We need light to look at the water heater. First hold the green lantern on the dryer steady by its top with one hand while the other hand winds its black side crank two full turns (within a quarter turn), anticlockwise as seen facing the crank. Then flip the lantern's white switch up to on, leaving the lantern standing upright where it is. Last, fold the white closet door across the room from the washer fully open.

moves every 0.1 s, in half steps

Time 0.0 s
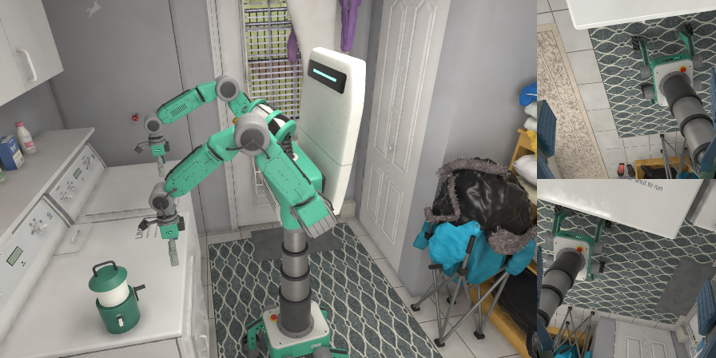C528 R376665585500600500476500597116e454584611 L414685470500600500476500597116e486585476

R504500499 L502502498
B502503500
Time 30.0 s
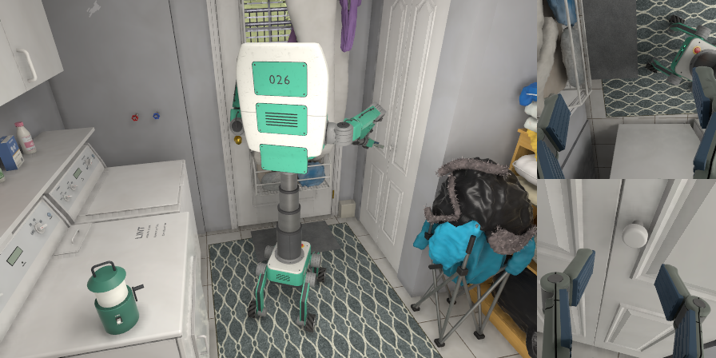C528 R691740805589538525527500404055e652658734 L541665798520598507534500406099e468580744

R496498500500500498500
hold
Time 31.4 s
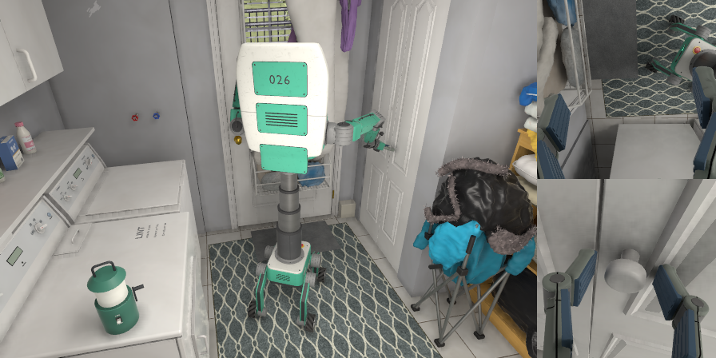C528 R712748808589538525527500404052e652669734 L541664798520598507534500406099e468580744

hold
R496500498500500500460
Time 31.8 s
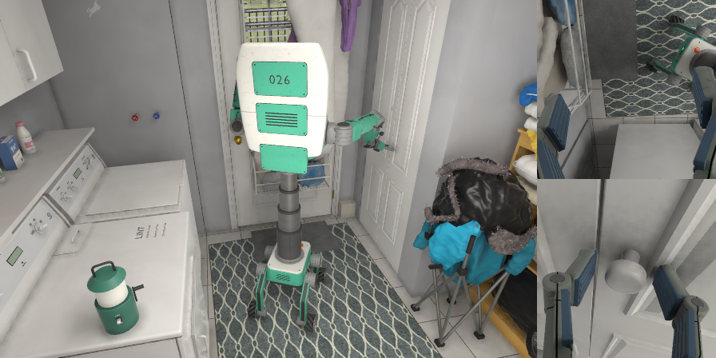C528 R712748808589538525527500404046e653669734 L541664798520598507534500406099e468580744

hold
R496498498500500500464
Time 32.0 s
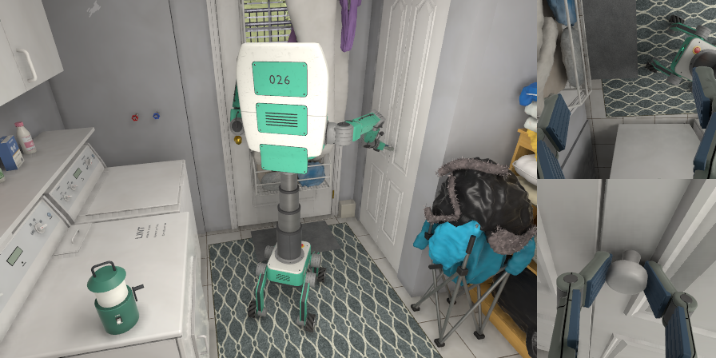C528 R712748808589538525527500404028e652669734 L541664798520598507534500406099e468580744

hold
R495498495500498500500
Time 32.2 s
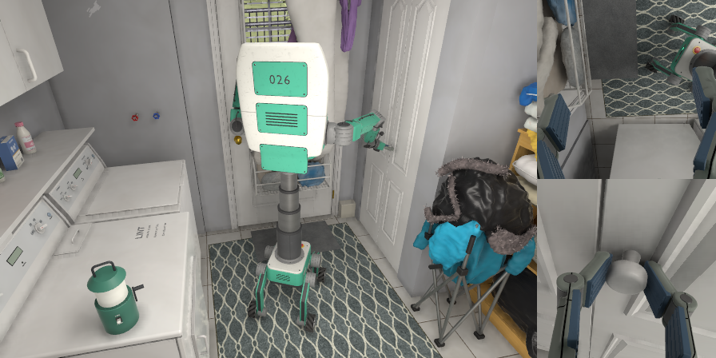C528 R712748808589538526528500404028e653669734 L541665798520598507534500406099e468580744

R483498492500496500500
R467498488500490500500
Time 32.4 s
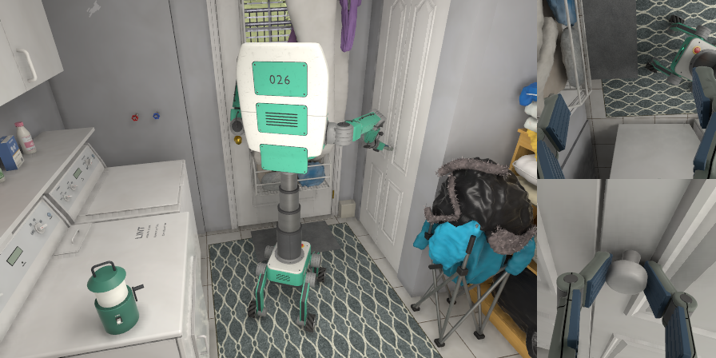C528 R710748808588538528530500405028e653668733 L541665798520598507534500406098e468580744

R448498479500484500500
R435498470500480500500e521468480 Le505504509
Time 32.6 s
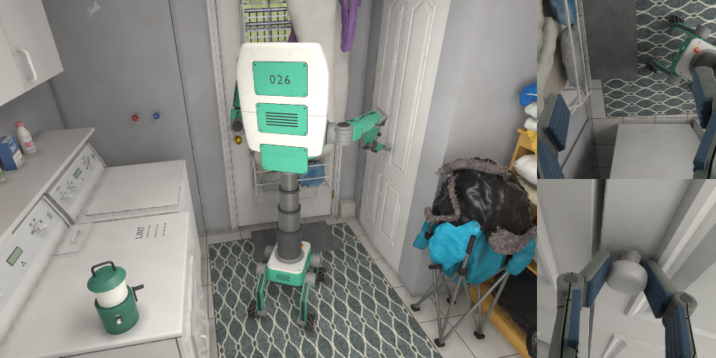C528 R704748806586538535537500407028e655664732 L542665798520598507534500406099e468580744

R421498458500476500500e525468475
R414498449500474500500
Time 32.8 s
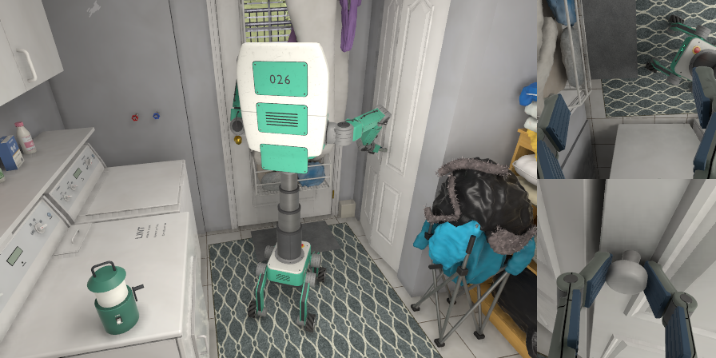C528 R695748802582537544547500412028e658660729 L542665798520598507534500406098e468580744

R411498439500474500500
R416498431500474500500
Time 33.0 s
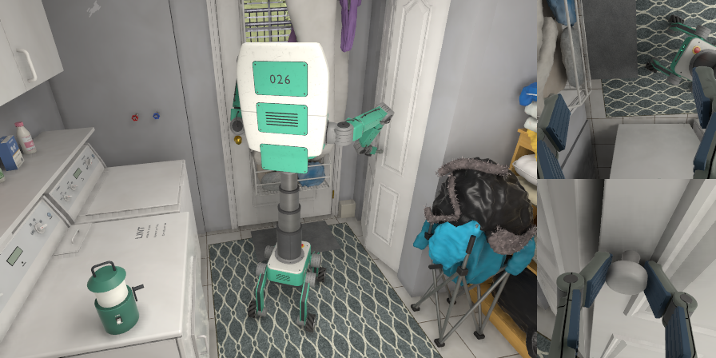C528 R686748796576537553558500418028e660656726 L541665798520598507534500406099e468580744

R423498426500474500500
R429498421500474500500e525484465
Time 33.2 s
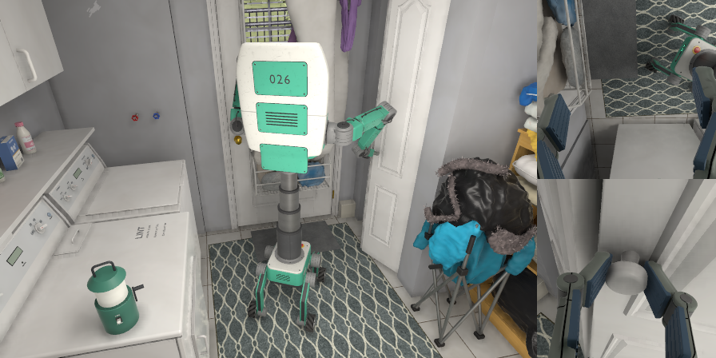C528 R678748789569538562567500426028e663654722 L541665798520598507534500406099e468580745

R434498415500474500500e527486461
R441498410500474500500e527488459
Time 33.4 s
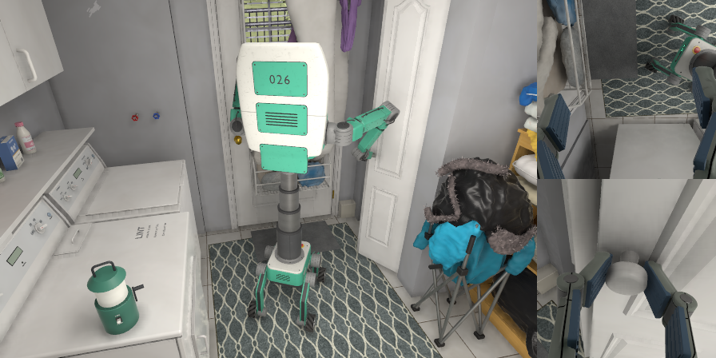C528 R670748780561538570575501434028e665653718 L541664798520598507534500406099e467580744

R447498405500474500500e525492459
R454498402500476498500e528492455
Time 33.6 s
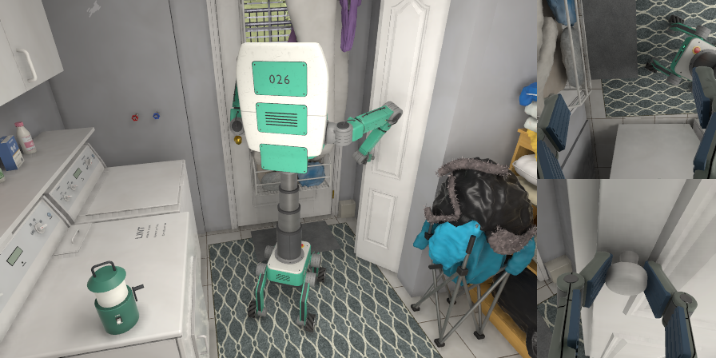C528 R664748771552538576582501443028e668652714 L541665798520598507534500406098e468580744

R462498399500476498500
R469498395500474498500
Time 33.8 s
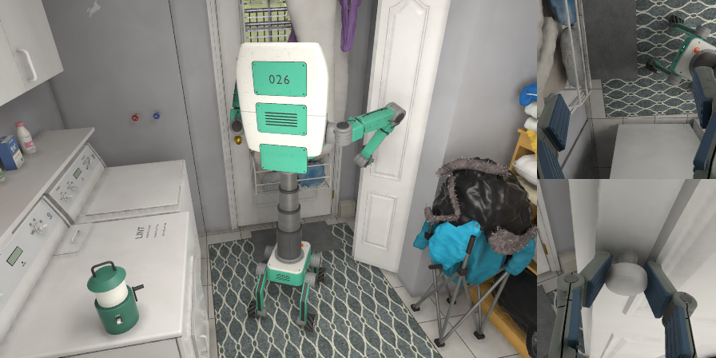C528 R659748761543538582588501453028e671652709 L541665798520598507534500406099e468580744

R477498394500474498500
R485498393500474498500
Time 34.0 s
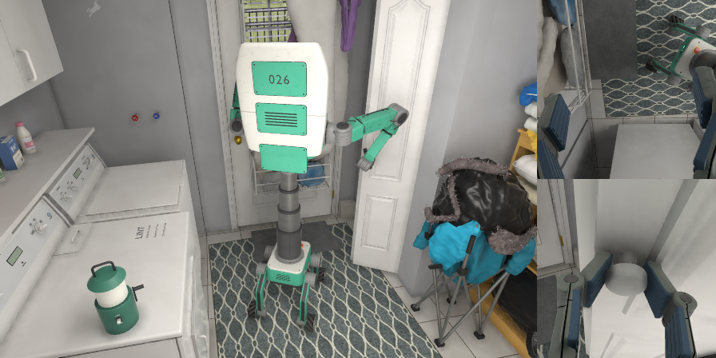C528 R656748750533538586593501464027e673652705 L541665798520598507534500406098e468580744

R492498400500476498500
R499498409500480498500
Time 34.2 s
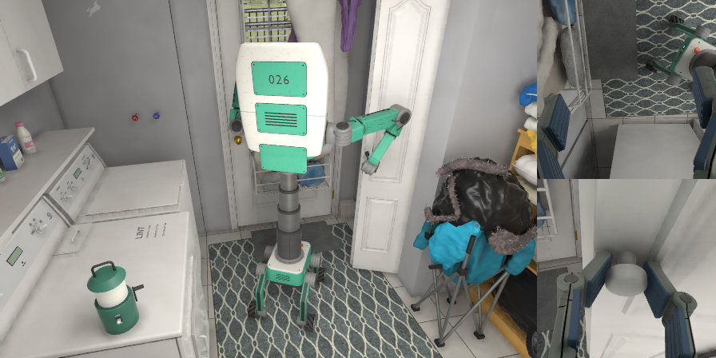C528 R654748740524538589596501474027e675651700 L541664798520598507534500406099e468580745

R505498424500484498500
R510498439500486498500
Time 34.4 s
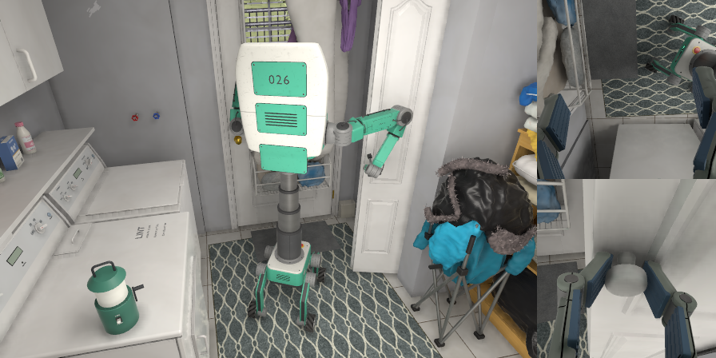C528 R654748732516538591598501482027e676651698 L541664797520598507534500406098e468580745

R511498457500494498500
R512498469500498498500
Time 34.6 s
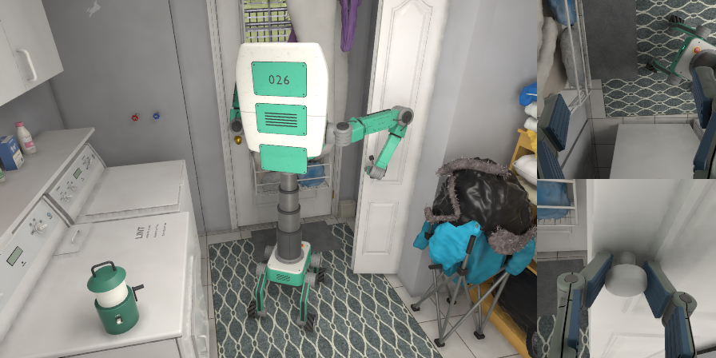C528 R654748728511538592599501487027e676651696 L541664797520598507534500406098e468580745

R513498479500500498500
R513498477
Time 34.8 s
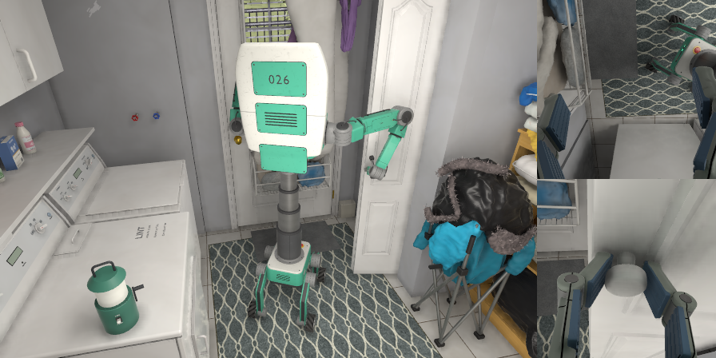C528 R654748728511538592599501487027e677651696 L541665798520598507534500406099e468580745

R511498477
R511498477500500498500
